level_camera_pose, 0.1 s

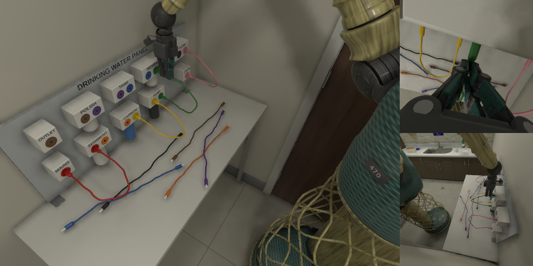R -115 560 867, -2 100 2, 54 -1 84, 5. Base. Camera 867, 3 72 69, 100 -4 0
R471640467498600502554499584005 B500500500

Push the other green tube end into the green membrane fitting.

R470640467497600503554499584026
